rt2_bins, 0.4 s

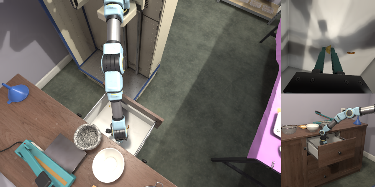R 560 -675 588, 0 0 -100, -21 98 0, 18. Camera 692 -750 1665, -18 36 -92, 84 55 5

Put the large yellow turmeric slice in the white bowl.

0 128 140 174 124 121 111 206
